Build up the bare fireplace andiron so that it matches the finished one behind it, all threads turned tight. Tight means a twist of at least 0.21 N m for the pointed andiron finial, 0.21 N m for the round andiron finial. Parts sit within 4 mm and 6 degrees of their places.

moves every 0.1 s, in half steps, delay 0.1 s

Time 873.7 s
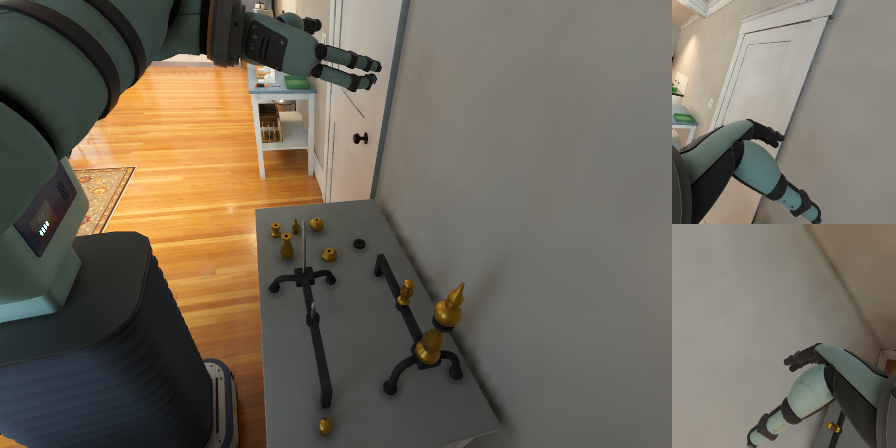C540 R501518350565509576570532436081t513490603i518589604m503590605e448527263 L458535442595530491484523404080t513510603i518411604m503411605e347509448

hold
R497498500502500501500
R497506503503496505500 L497496497
R497516507507492511500
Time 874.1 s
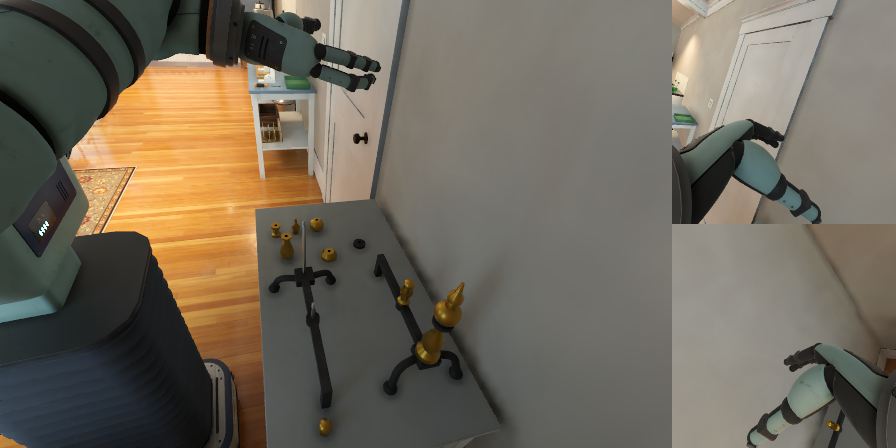C540 R501519350564509577570534438081t513490603i518589604m503590605e448527263 L457535442595530491484523404080t513510603i518411604m503411605e347509448

R494526511511490519500
R490534515516486525500
R486542520519482531500e508522491
R481548523524480537500e507526488
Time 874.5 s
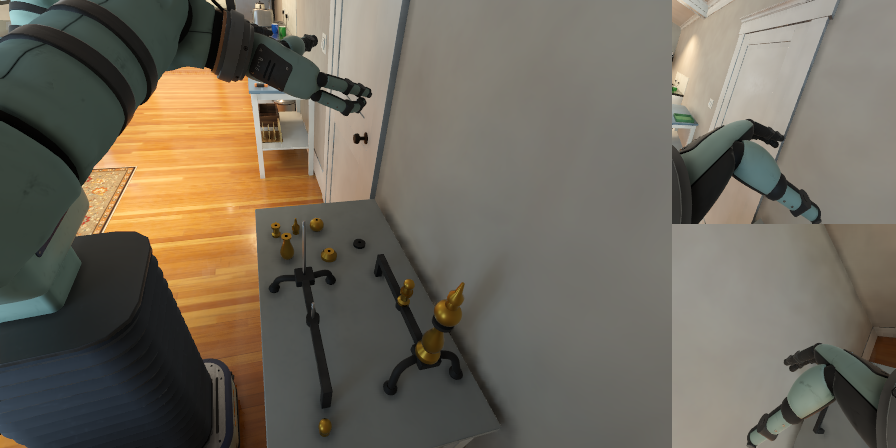C540 R499527354554511584568553450081t513490603i518589604m503590605e450532262 L458535442595530491484523404080t513510603i518411604m503411605e347509448

R474550525529478547500e510534488
R466546526537476553500e511542486
R461540525543476558500e509546482
R456532523548478565500e508550478
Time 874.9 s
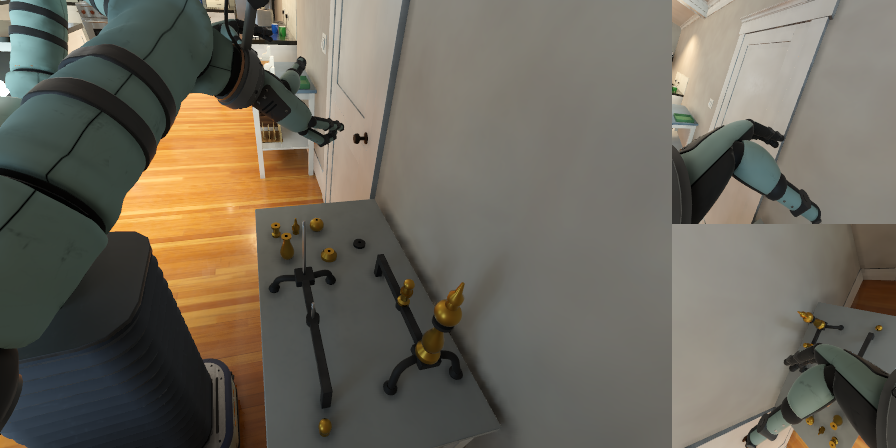C540 R493537360538505592551582474081t513490603i518589604m503590605e452538260 L457535442595530491484523404080t513510603i518411604m503411605e347509448

R452518518555480572500e505552478
R453500511561482577500e501558473
R459484500566486584500e499560473
R470468486569490589500e492560468
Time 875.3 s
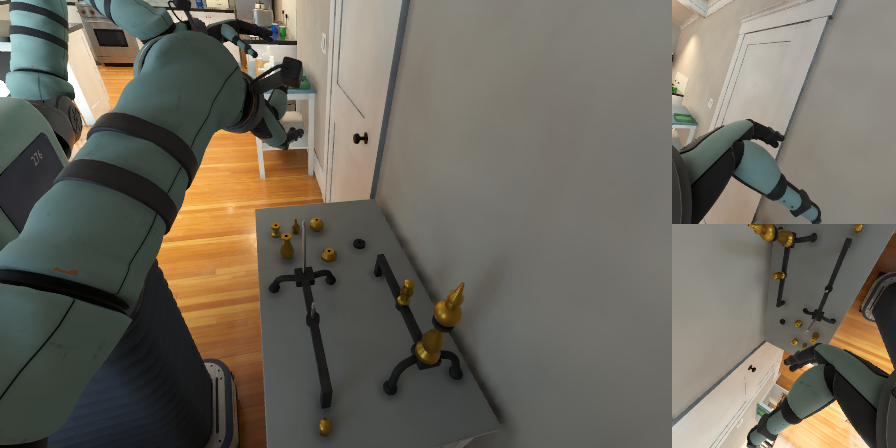C540 R483539364528482594498598519081t513490603i518589604m503590605e453549255 L457535442595530491484523404080t513510603i518411604m503411605e346509448

R487454472573494595500e488560464
R505446455575500599500e484562466
R527446437576504603500e478560464
R548452421577508606500e473562463
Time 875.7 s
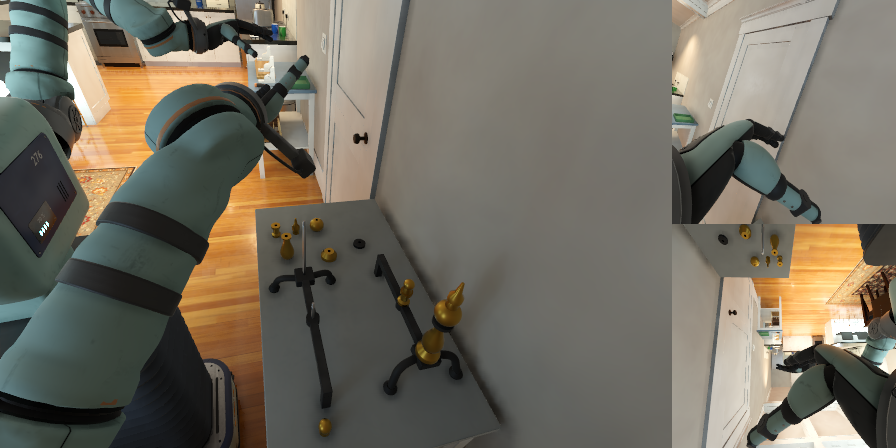C540 R485528354554461575435538566081t513490603i518589604m503590605e449564245 L457535442595530491483523404080t513510603i518411604m503411605e346508448

R567466405575512607500e471560466
R580486392574514609500e465554464
R586506384573516607500
R584530380570518608500
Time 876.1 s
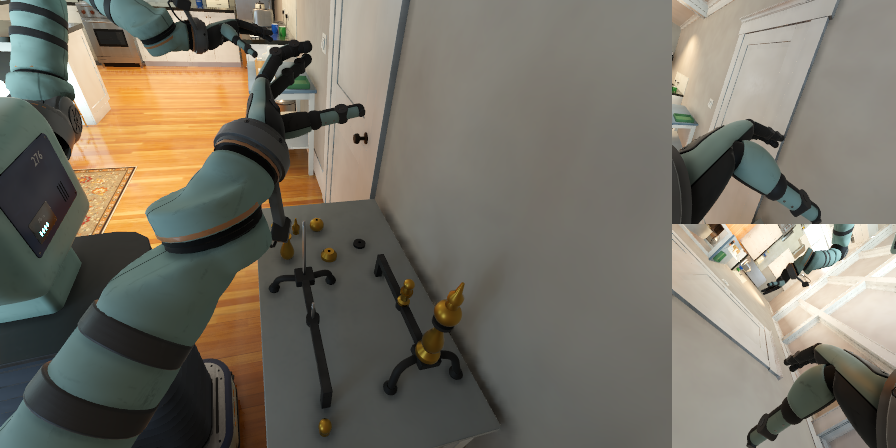C540 R503526330585486551450446568081t513490603i518589604m503590605e441575237 L458535442595530491484523404080t513510603i518411604m503411605e346509448

R574554380567520605500e454538465
R560572384564520603500e454538471
R545588393559520599500e453528469
R528596402553520594500e453520472
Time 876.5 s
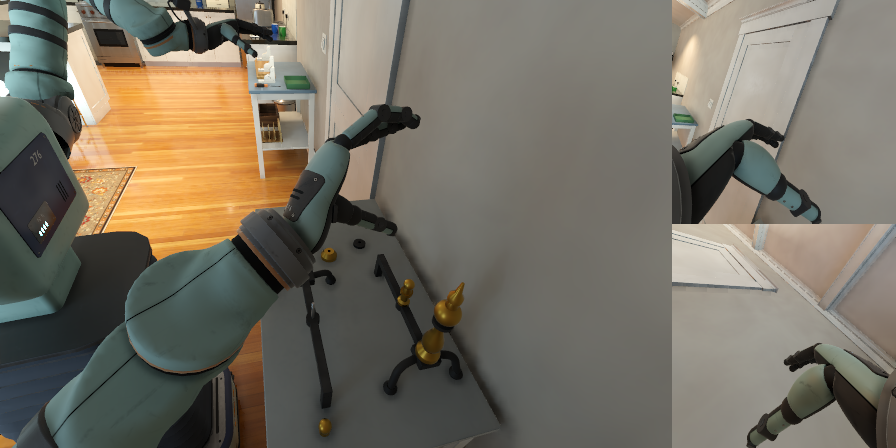C540 R517543304584533543520407532081t513490603i518589604m503590605e430581229 L457535441595530491483523404080t513510603i518411604m503411605e347509448

R509598415548518590500e455514474
R493594430545516585500e456512478
R478590441540514578500e459508480
R468578451533514570500e458502479
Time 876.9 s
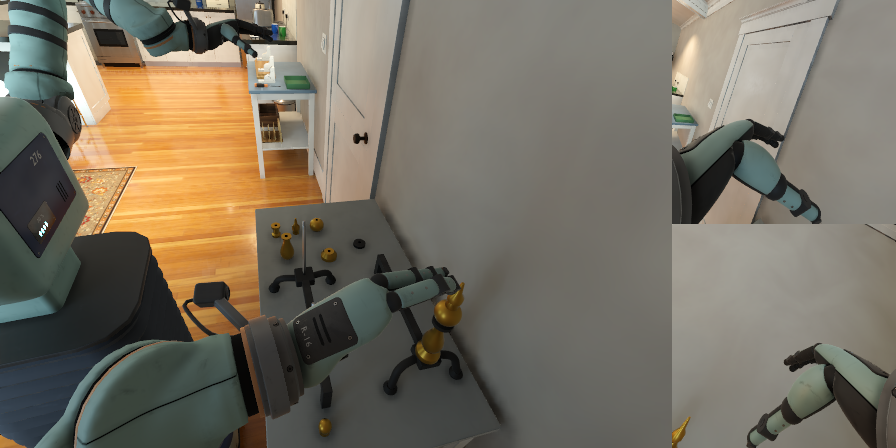C540 R516565288557563552575434498081t513490603i518589604m503590605e420584224 L458535441595530491484523404080t513510603i518411604m503411605e347508448

R460568460527512565500e465496482
R457556470525508559500e469492485
R456546478521506550500e470492486
R459534485517506542500e476490488
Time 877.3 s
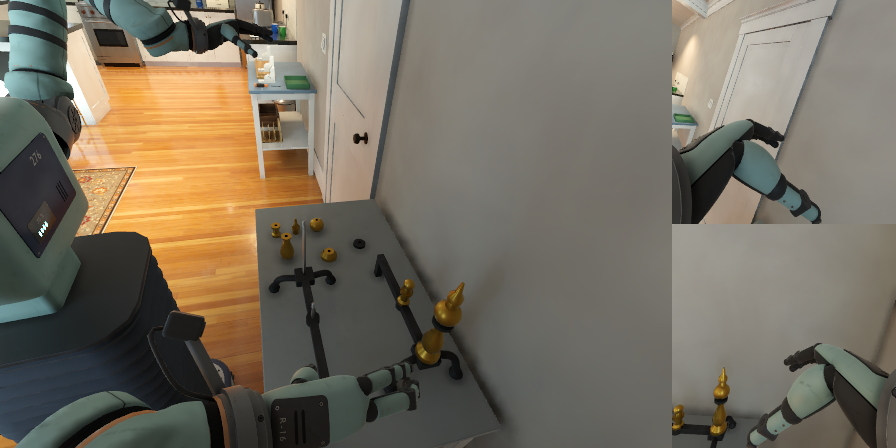C540 R506579281531571563595475483081t513490603i518589604m503590605e413583221 L458535441595530491484523404080t513510603i518411604m503411605e347508448

R462528490512504536500e479494491
R469518493509502528500
R477510494508502519500
R484506497506500512500
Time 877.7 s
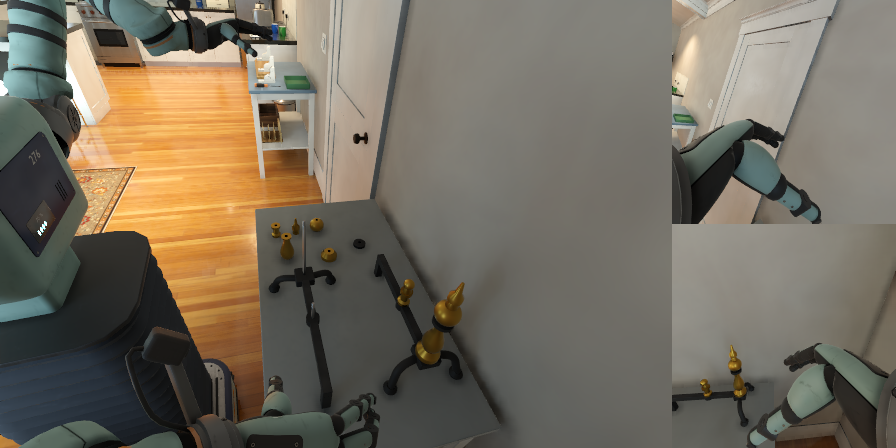C540 R500584280518571568598496479081t513490603i518589604m503590605e410582220 L457535441595530491484523404080t513510603i518411604m503411605e347508448

R492500501501500506500
hold
hold
hold
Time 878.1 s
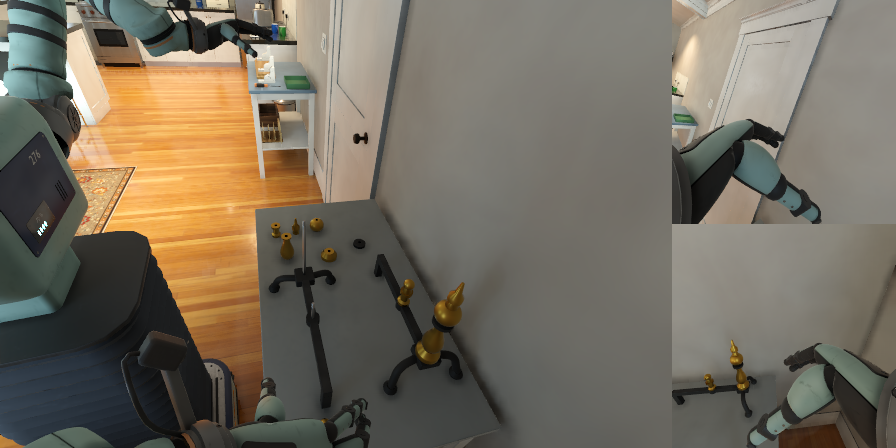C540 R498585279515571569598500479081t513490603i518589604m503590605e409581219 L458535441595530491484523404080t513510603i518411604m503411605e347508448

hold
R496494502
R496492502
hold
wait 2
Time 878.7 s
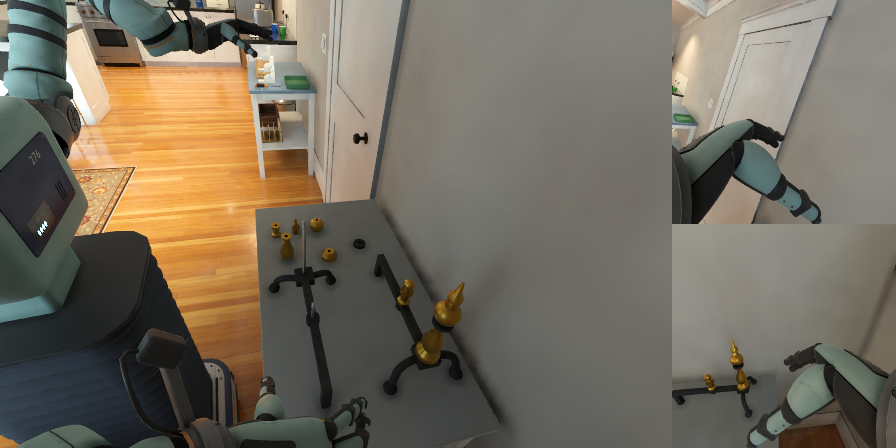C540 R498585279515571569598500479081t513490603i518589604m503590605e409581219 L457535441595530491484523404080t513510603i518411604m503411605e347508448

hold
L496502502494500501500
L495508503487500503500
R496496502 L495516506477500502500e495508506
L492526507466500504500e494510508
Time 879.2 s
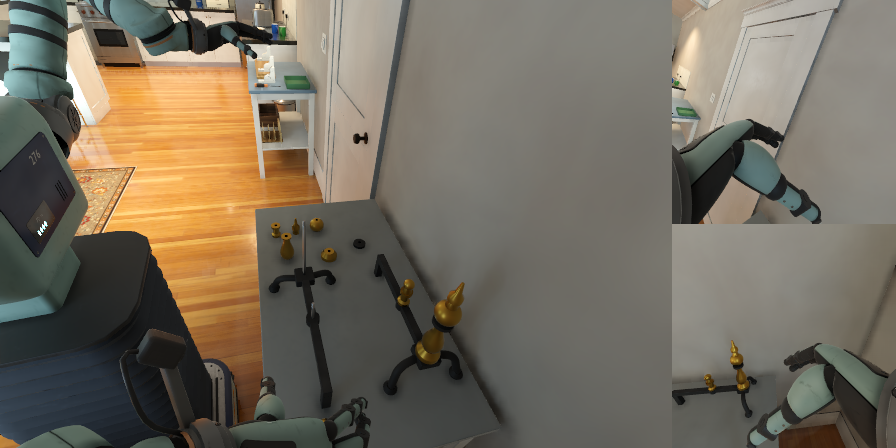C540 R498585279515571569598500479081t513490603i518589604m503590605e409581219 L457536442595530489483516403080t513510603i518411604m503411605e347509449

L492532504457500506500e492512514
L490536500447500506500e492514517
L488542496437498505500e491516521
L486542489425496507500e490520522
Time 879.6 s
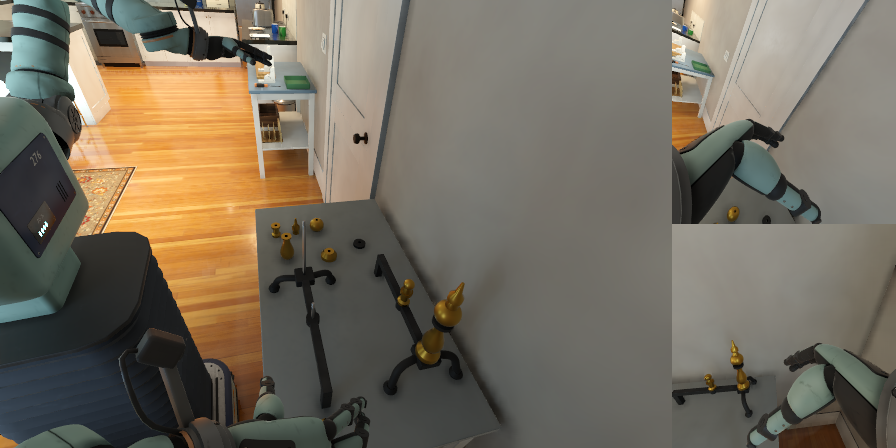C540 R498585280515571569598500479081t513490603i518589604m503590605e409581219 L456546441594527477484473405080t513510603i518411604m503411605e345512453

L487540482415496506500e488522524
L484536475407494504500e487526526
L485528467398492502500e485530529
L488516464391490502500e486534530
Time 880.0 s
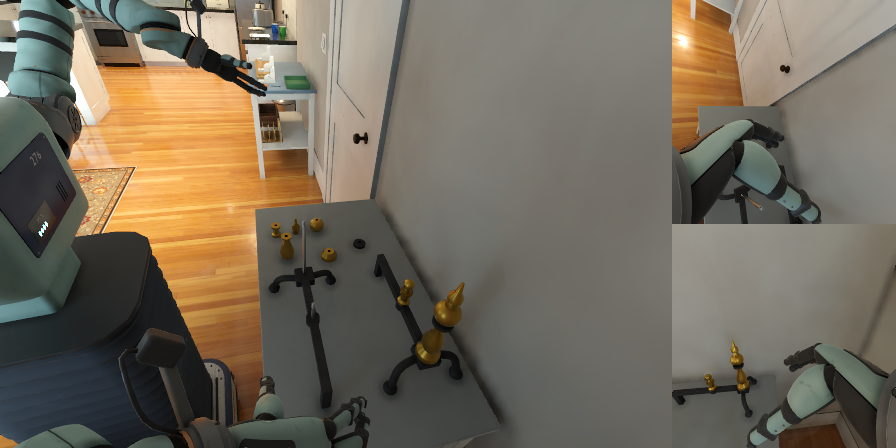C540 R498585280515571569598500479081t513490603i518589604m503590605e409581219 L453554435594509468489417445080t513510603i518411604m503411605e342518459

L488502464383488501500e486536530
L490486468376484500500e485540531
L493472477371480501500e486544530
L496462489367478503500e486546530
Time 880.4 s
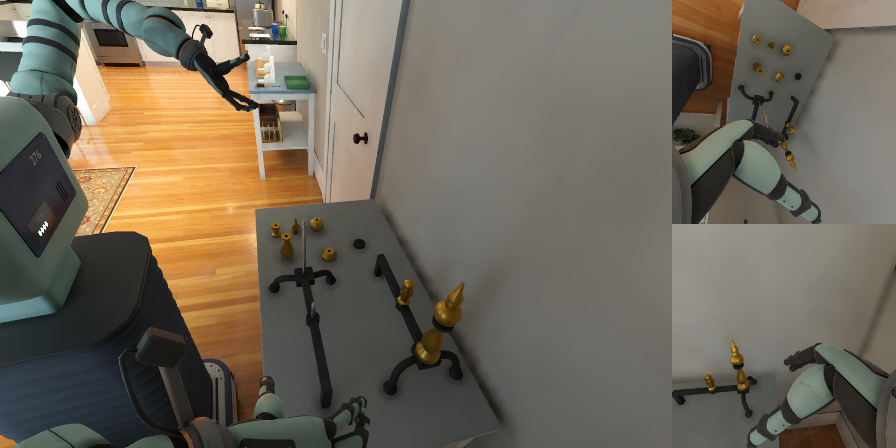C540 R498585280515571569598500479081t513490603i518589604m503590605e409581219 L452552429597487481491403522080t513510603i518411604m503411605e339524464

L498454506364474503500e486550530
L500454526361472503500e486552530
L500460544360470505500
L500468564360468508500
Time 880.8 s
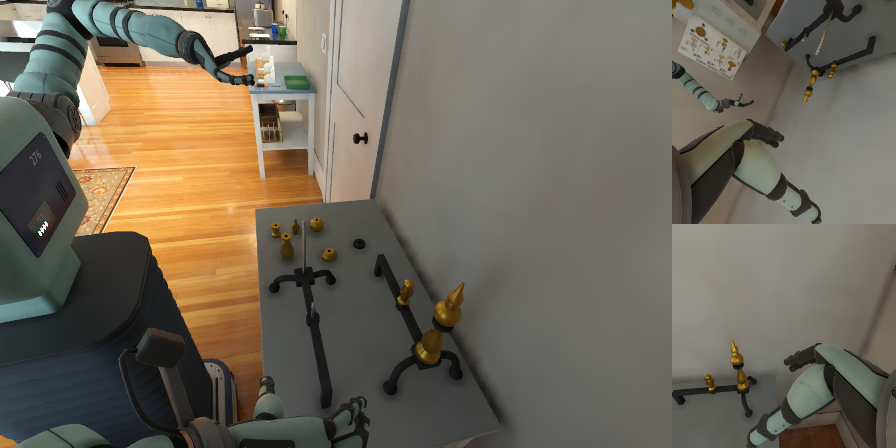C540 R498585280515571569598500479081t513490603i518589604m503590605e409581219 L452542435597493522477481596080t513510603i518411604m503410605e336537471

L499484574363466510500
L499504581366466513500
L496524582371466514500e491558518
L492542576375466518500e492560517
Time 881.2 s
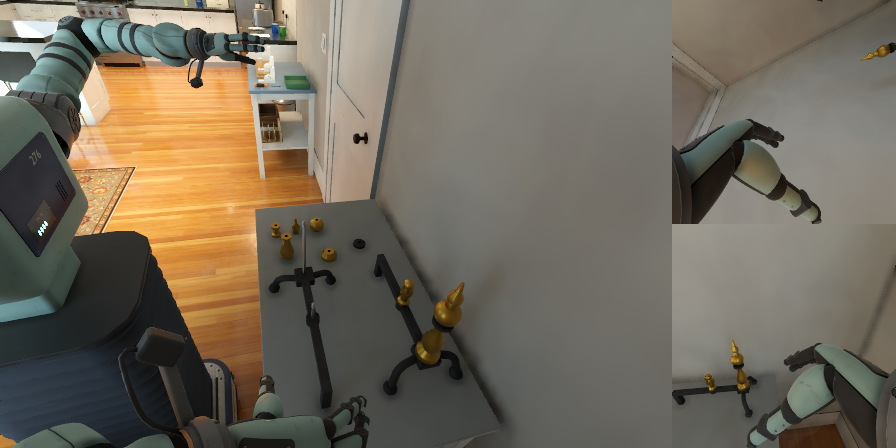C540 R498585280515571569598500479081t513490603i518589604m503590605e409581219 L452544453588534533453565559080t513510603i518411604m503410605e333548475

L490558566381468520500e493554512
L487568554389470523500e492548509
L483574537397472525500e495542506
L480576522406474524500e496542505
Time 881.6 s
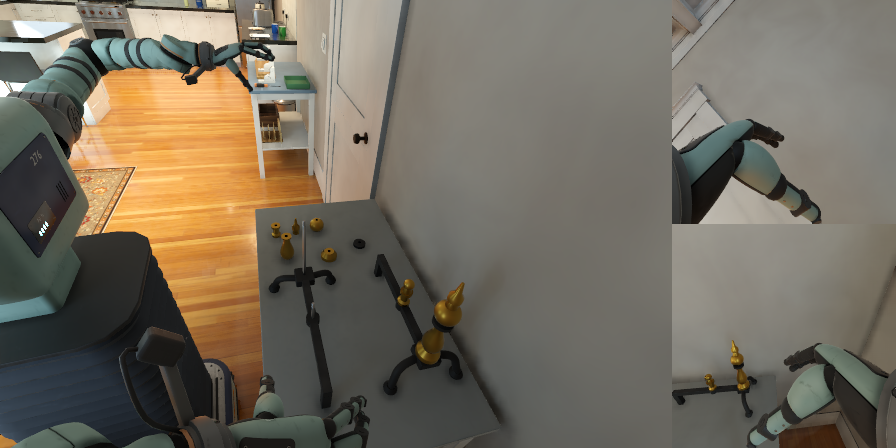C540 R498585280515571569598500479081t513490603i518589604m503590605e409581219 L449560464574567507435573481080t513510603i518411604m503410605e332559477

L480572509415476526500e499538504
L477568500425480527500e499530502
L478560492434484524500e497526500
L480550486443488523500e497522500
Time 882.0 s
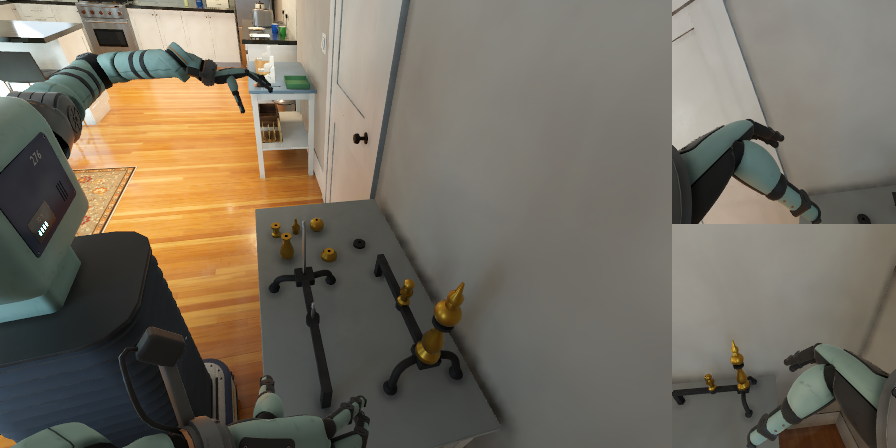C540 R498585280515571569598500479081t513490603i518589604m503590605e409581219 L445575464563575478431540440080t513510603i518411604m503410605e331566478

L481540482452490521500e499518502
L483532483462492518500e500514500
L486524486473496514500e503514500
L490512490482498509500e500506500
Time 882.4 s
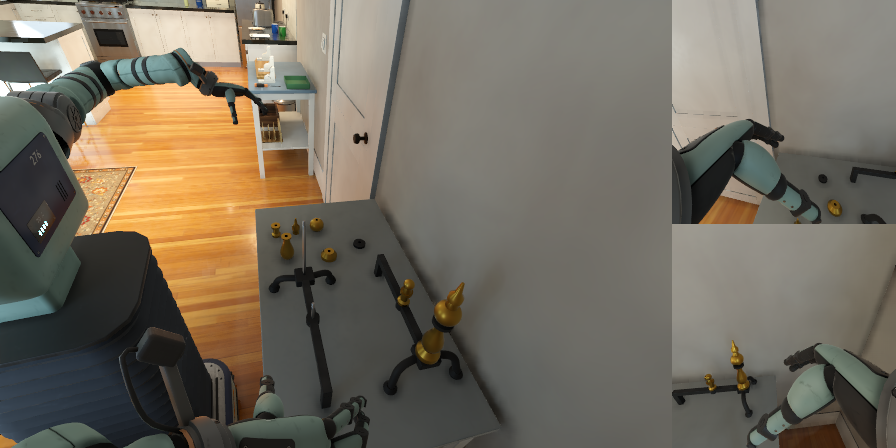C540 R498584280515571569598500479081t513490603i518589604m503590605e409581219 L441584459554572455433505426080t513510603i518411604m503410605e331571478

L494506495491498505500e500502500
hold
hold
hold
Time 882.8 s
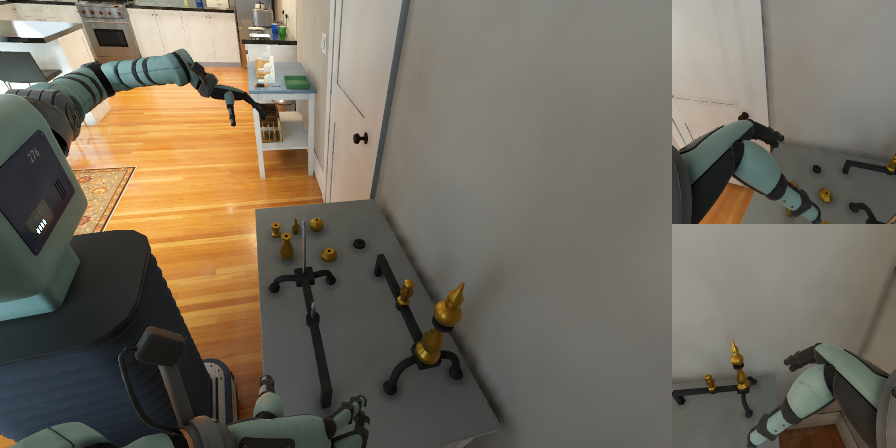C540 R498585280515571569598500479081t513490603i518589604m503590605e409580219 L441585459552571453433500426080t513510603i518411604m503410605e331572478

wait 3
L496496499
L496494499
hold
hold
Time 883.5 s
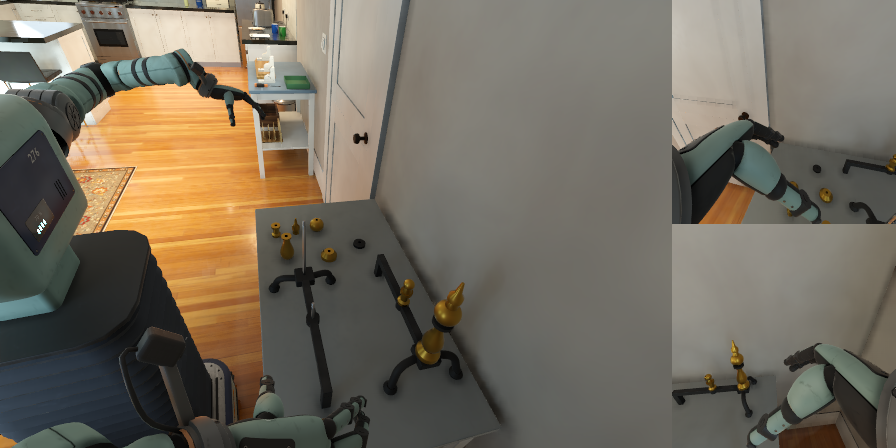C540 R498585280515571569598500479081t513490603i518589604m503590605e409581219 L440585459552571453433500426080t513510603i518411604m503410605e331572478

hold
L500520500500494500500t500497501i500503501m500504500
L502546501500488500500t500491501i500509501m500509500
L502570504500482503500t500488501i500511501m500512500
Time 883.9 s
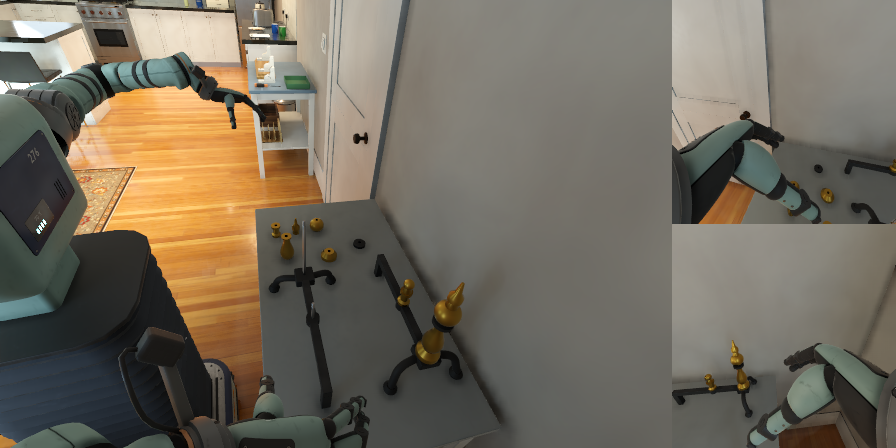C540 R498585280515571569598500479081t513490603i518589604m503590605e409580219 L441588459554571455435500424080t513509604i518413605m503413605e331572478

L502590504501476506500t500488500i500512500m500512500
L503602505501472506500t500489500i500510500m500512500e516576493
L503604505503472505500t500498500i500501500m500501500e518594484
L502606504503474505500t500486499i500508499m500505499e520594475
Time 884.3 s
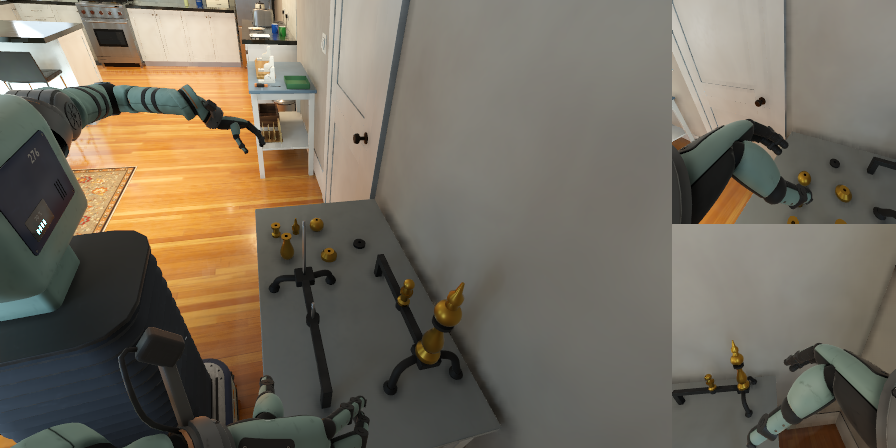C540 R498585280515571569598500479081t513490603i518589604m503590605e409581219 L442612460559574467453498412054t513494605i518427606m504428605e334590476

L503606503502474504500t500496500i500504500m500504500e518592468
L503606503502472504500e519592461
L503606503503472505500e518586455
L502606501502474507500
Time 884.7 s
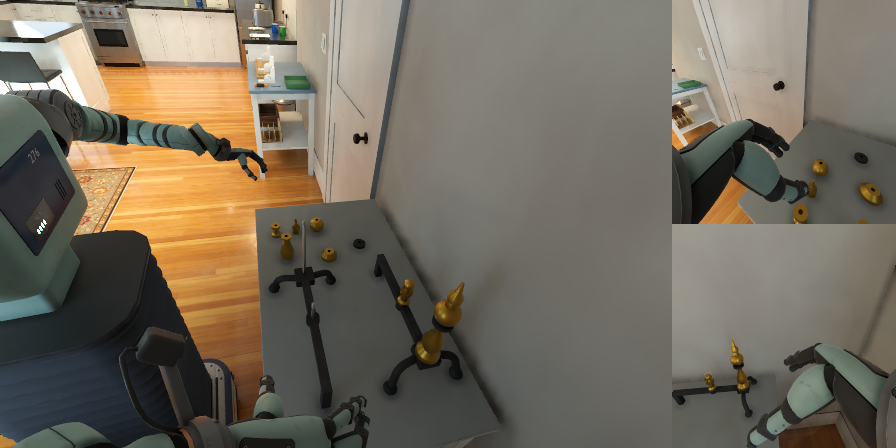C540 R498585280515571569598500479081t513490603i518589604m503590605e409581219 L443633461562576479469498405045t513489605i518431606m504431605e337605470

L503606503501474506500
L502606504502474504500e520568447
L500606503503474505500e523558446
L502602501503474505500e527552447
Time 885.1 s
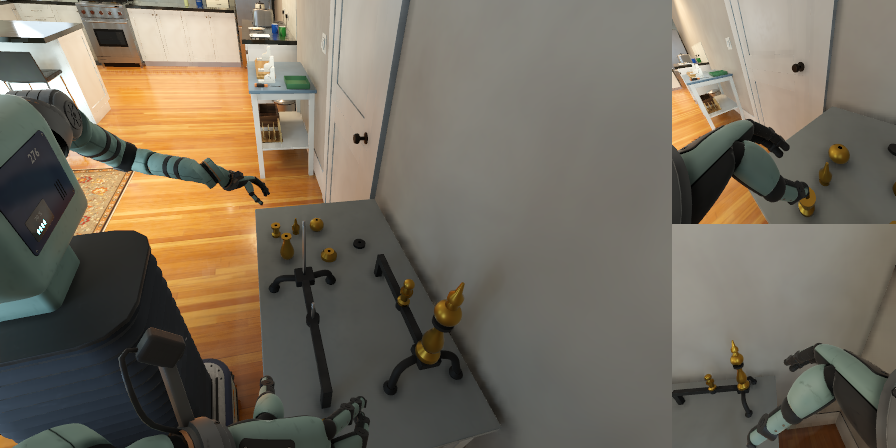C540 R498585280515571569598500479081t513490603i518589604m503590605e409581219 L444661462561579493491499400045t513490605i518431606m504432605e342624456

L502592501502476504500e529544449
L500572503500480503500e522538451
L500548503500486503500e515532456
L499526502
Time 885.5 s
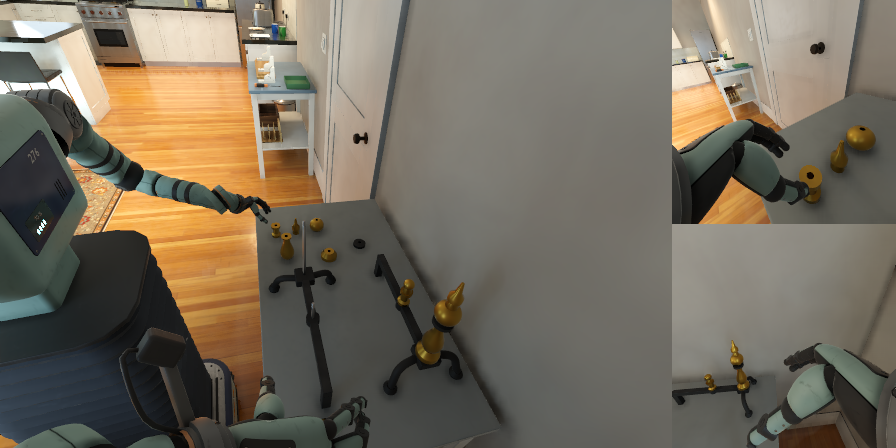C540 R498585280515571569598500479081t513490603i518589604m503590605e409580219 L445676463560580503505500400045t513490605i518431606m504432605e346631448

hold
hold
L497496500500498500500
hold
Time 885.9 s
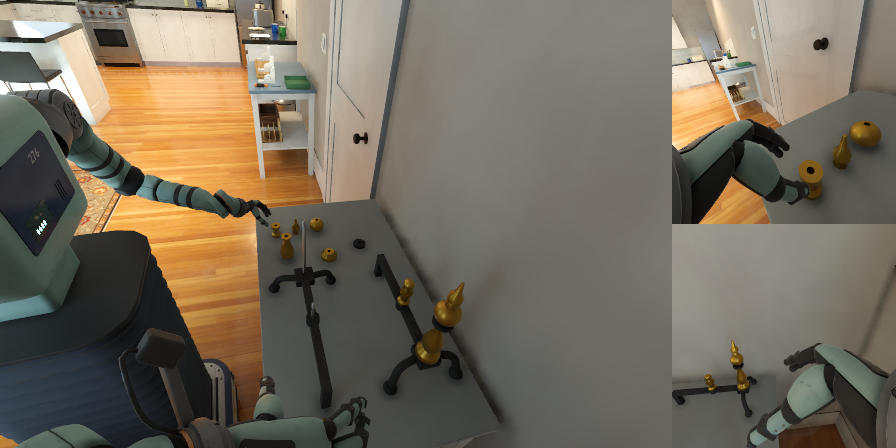C540 R498585280515571569598500479081t513490603i518589604m503590605e409581219 L445679463559581504507500400045t513490605i518431606m504432605e347633444

hold
L509514502
L516530503
L520540504
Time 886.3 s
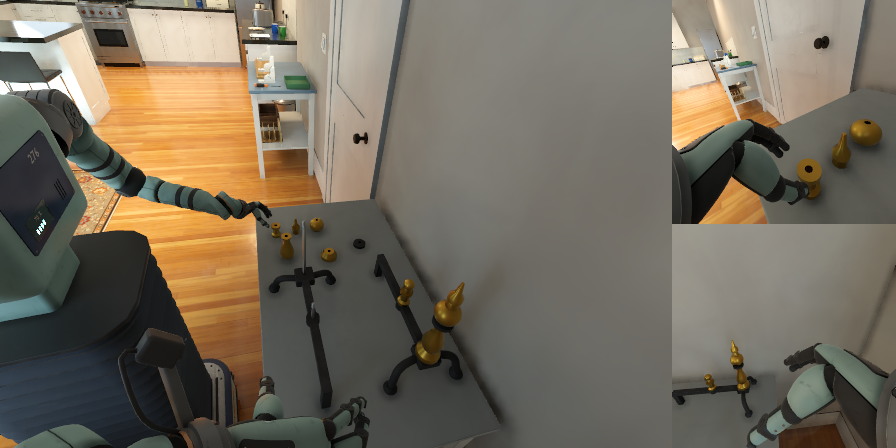C540 R498585280515571569598500479081t513490603i518589604m503590605e409581219 L446681463559581504507500400045t513490605i518431606m504432605e348634444

L523544503
L523538503
L516528503
L507514501
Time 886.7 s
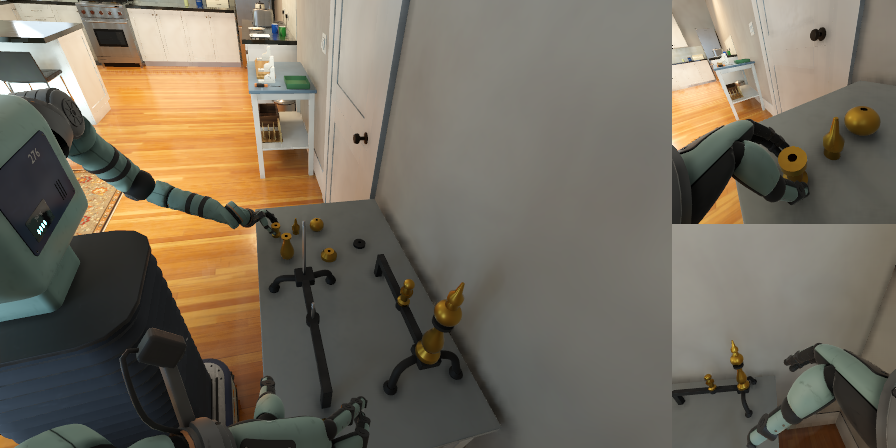C540 R498585280515571569598500479081t513490603i518589604m503590605e409581219 L451690463559581504507500400045t513490605i518431606m504432605e355635441

L500502500
hold
hold
L499498502t500498500i500503500m500503500
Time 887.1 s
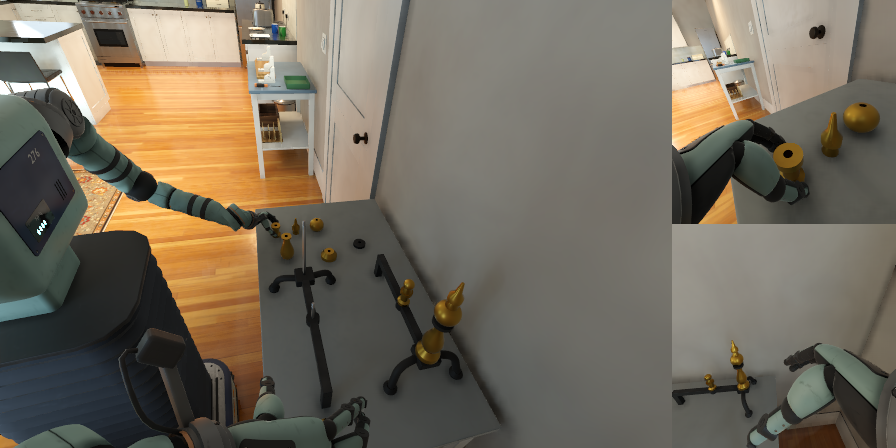C540 R498585280515571569598500479081t513490603i518589604m503590605e409581219 L452692463559581504507500400045t513490605i518431606m504432605e357635441

Lt500496500i500505500m500505500
Lm500505500
Lt500496500i500506500m500505500
Lt500496500i500506500m500505500
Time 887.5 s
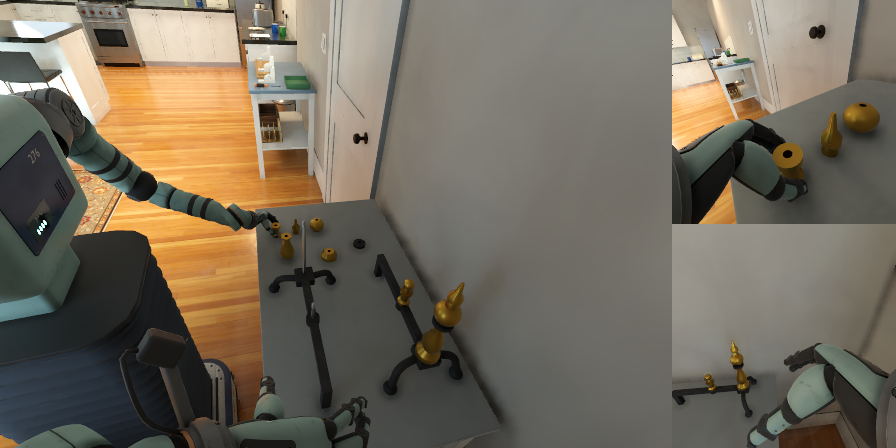C540 R498585280515571569598500479081t513490603i518589604m503590605e409581219 L452692463559581504507500400037t513486605i518436606m504436605e357635441

Lt500496500i500506500m500505500
Lt500496500i500506500m500505500
Lt500495500i500506500m500505500
Lt500495500i500506500m500505500
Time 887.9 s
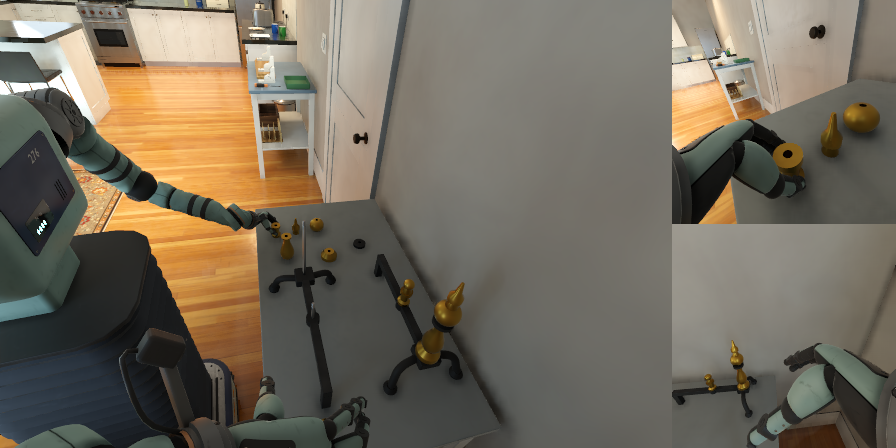C540 R498585280515571569598500479081t513490603i518589604m503590605e409581219 L452692463559581504507500400026t513482605i518444606m504443605e357635441

Lt500495500i500507500m500505500
Lt500495500i500507500m500505500
Lt500500499i500502500m500505500
Lt500494498i500505498m500501499
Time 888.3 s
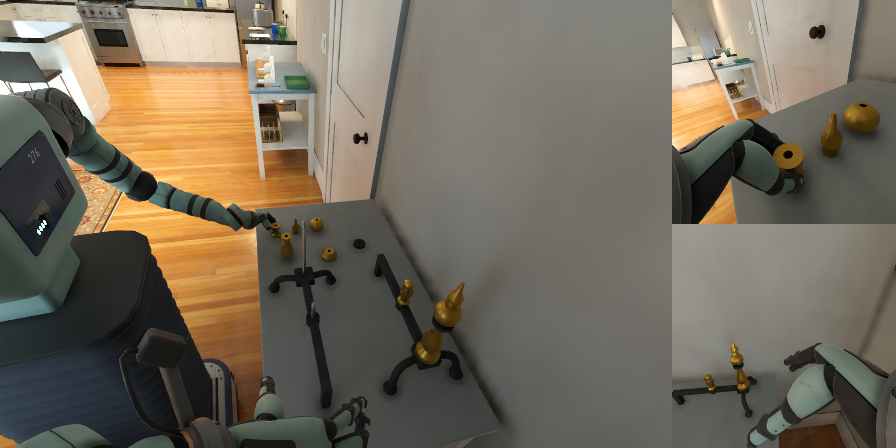C540 R498585280515571569598500479081t513490603i518589604m503590605e409581219 L452692464559581504507500400018t513480605i518449606m504448606e357635441

Lt501487497i500508497m500502499
Lt501480495i499510496m500503498
Li499510496m500504498
L497494500500502500500m500505498
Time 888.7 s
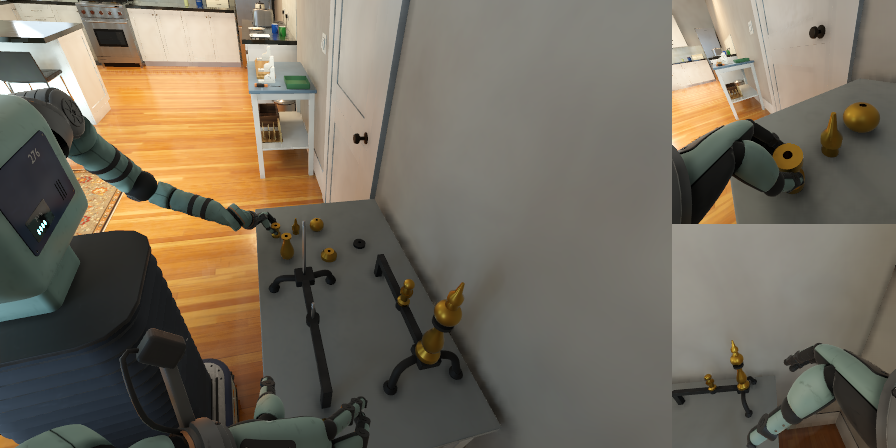C540 R498585280515571569598500479081t513490603i518589604m503590605e409581219 L452692463559581504507500400016t513478605i518451605m504448605e357635441

L497474500500506500500
L498452496500510500500m500505498
L497438472500516500500t502483495
L497432446501522498500
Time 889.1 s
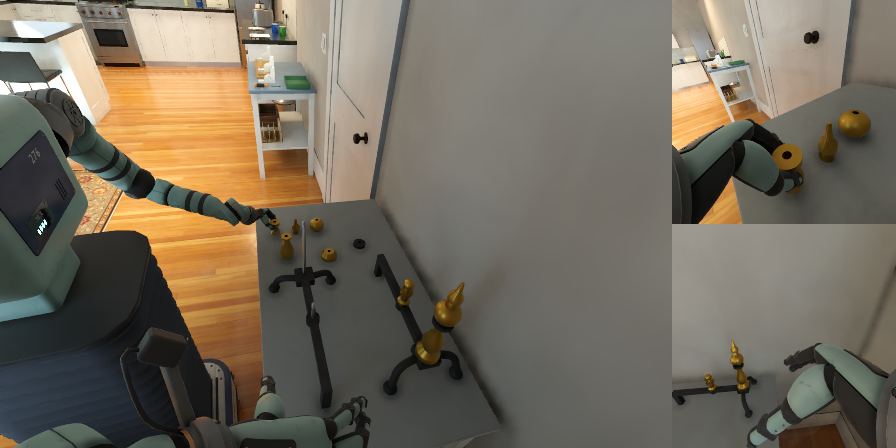C540 R498585280515571569598500479081t513490603i518589604m503590605e408581219 L452684461559581499499500400015t512477605i517451605m503448605e353634443

L500444420501524498500e481502498
L501458403500524500500e490506487
L500464398500524500500e497510482
L502466396498524499500e501510480
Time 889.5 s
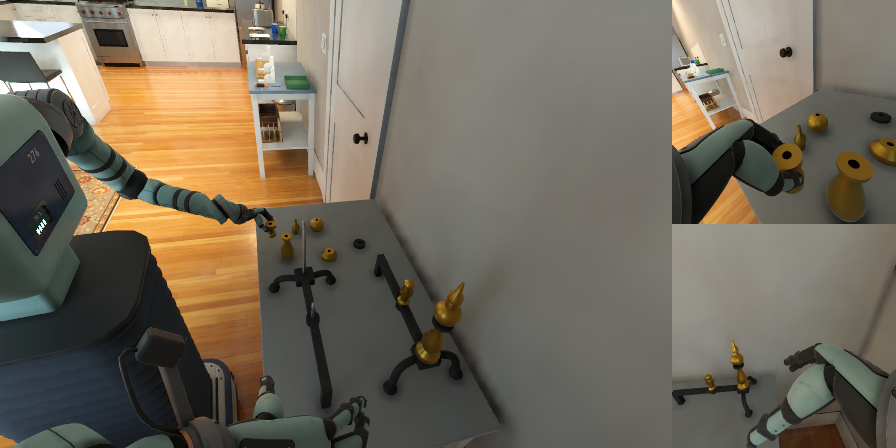C540 R498585280515571569598500479081t513490603i518589604m503590605e409580219 L452674443558581491484500401015t513477605i517451605m503448605e350635442

L509468397498524499500e512512479
L518466399500526500500e523510478
L525466402500526500500e534508476
L531466404498526499500e544506474
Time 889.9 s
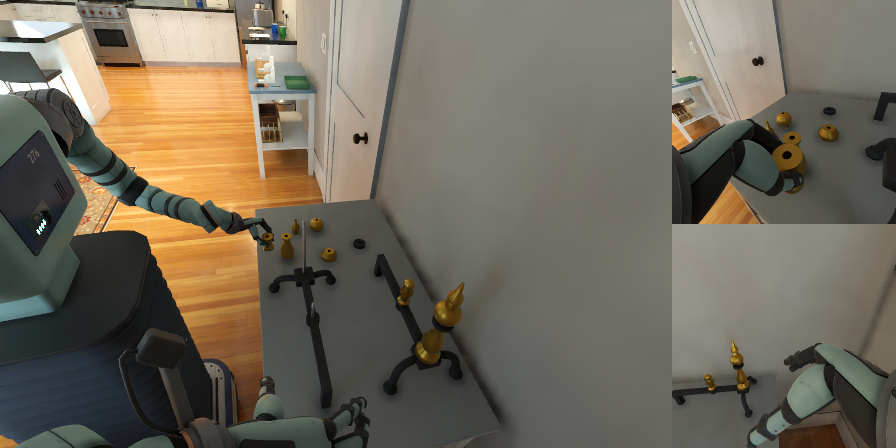C540 R498585280515571569598500479081t513490603i518589604m503590605e409581219 L455668420555581480466501406015t513477605i517451605m503448605e353637437

L539466408498524499500e553506473
L544466410500524500500e562502471
L550464412500522500500e569496468
L555464413498522499500e573492467
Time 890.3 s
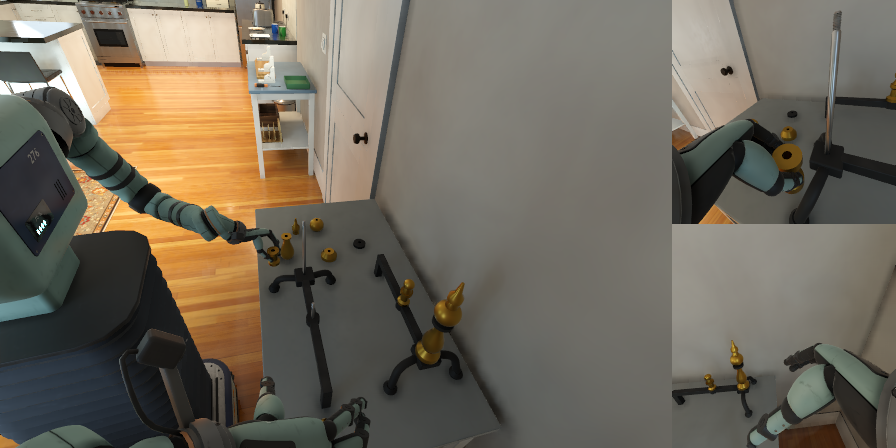C540 R498585279515571569598500479081t513490603i518589604m503590605e409580219 L466660397550581470448501415015t513477605i517451605m503448605e369638429

L558466416497522500500e574486465
L560468420500520500500e577480465
L560468425500520500500e575474468
L555470432498520499500e568472470
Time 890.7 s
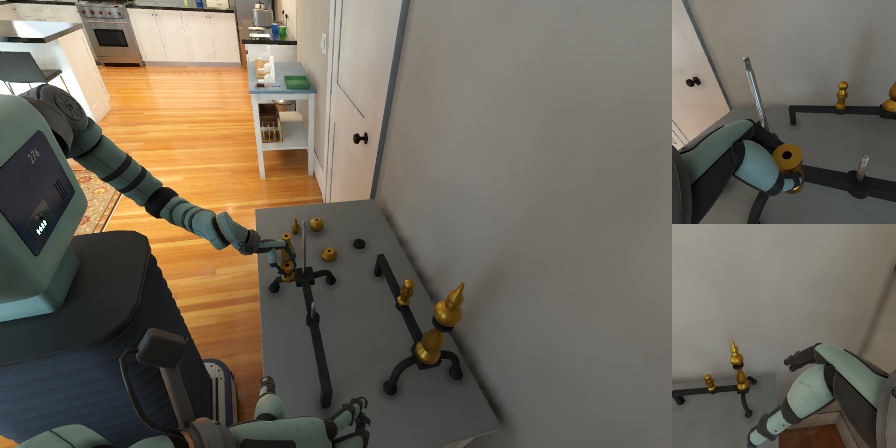C540 R498585279515571569598500479081t513490603i518589604m503590605e409580219 L478655380545581463436501423015t513477605i517451605m503448605e381635422

L543474447498516499500e552474477
L529480464498512499500e538478485
L513488484
L501494498
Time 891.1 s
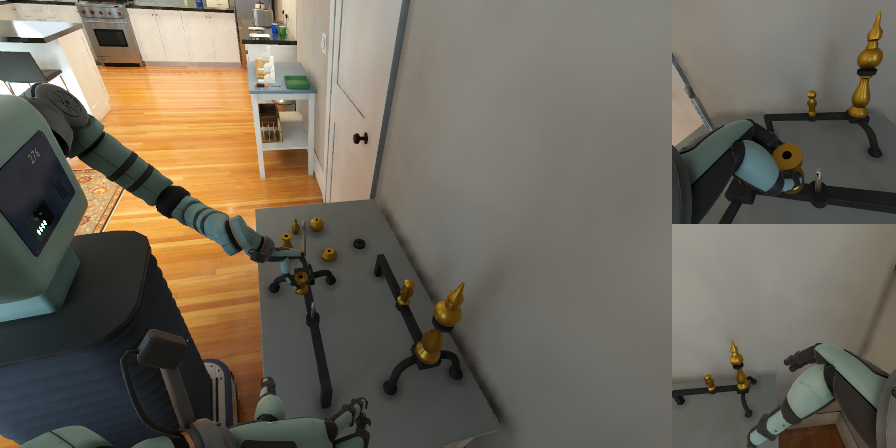C540 R498585279515571569598500479081t513490603i518589604m503590605e408580219 L487650369541581458428500431015t513477605i517451605m503448605e394630417

hold
L497496503500500500500
hold
hold
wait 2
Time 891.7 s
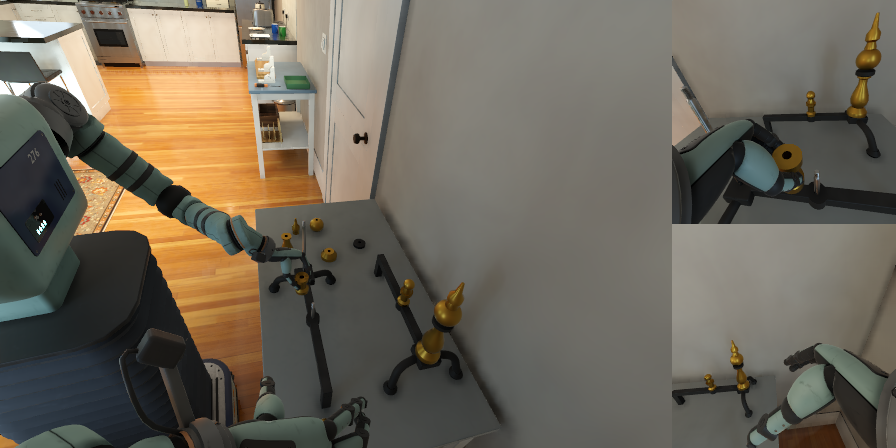C540 R498585280515571569598500479081t513490603i518589604m503590605e408580219 L487650369541581458428500431015t513477605i517451605m503448605e394630417

hold
L496496502
hold
L497496503
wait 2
L509496489
L520496478
